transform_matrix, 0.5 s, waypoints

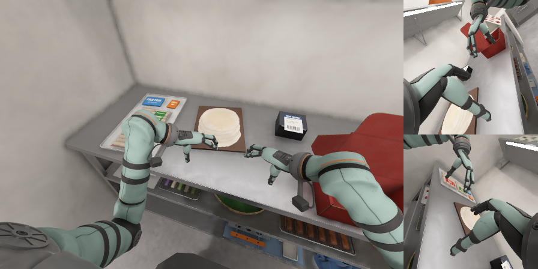R 414 -33 1032, 18 25 -95, 55 78 31, 81, tips 13 -11 103, 18 88 104, 3 90 106. L 414 142 1031, 18 -26 -95, -55 78 -31, 81, tips 13 11 103, 18 -89 104, 3 -90 105. Base. Head 19 41. Camera 105 27 1441, 67 24 -70, 32 -95 -2
right matrix: -0.819 0.546 0.176 0.414 0.574 0.779 0.252 -0.033 0.001 0.307 -0.952 1.032; gripper: 0.081; thumb: 0.013 -0.011 0.103; index: 0.018 0.088 0.104; middle: 0.003 0.090 0.106
left matrix: -0.819 -0.545 0.176 0.414 -0.573 0.779 -0.255 0.142 0.002 -0.310 -0.951 1.031; gripper: 0.081; thumb: 0.013 0.011 0.103; index: 0.018 -0.089 0.104; middle: 0.003 -0.090 0.105
base: 0.000 0.000 0.000
head: 0.331 0.719

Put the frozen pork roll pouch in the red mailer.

right matrix: -0.819 0.546 0.176 0.414 0.574 0.780 0.251 -0.032 0.000 0.307 -0.952 1.032; index: 0.018 0.090 0.104; middle: 0.003 0.090 0.105
left matrix: -0.819 -0.546 0.176 0.414 -0.573 0.778 -0.256 0.143 0.003 -0.311 -0.951 1.030; thumb: 0.013 0.011 0.104; index: 0.018 -0.089 0.105
base: 0.033 0.154 0.001
head: 0.328 0.720
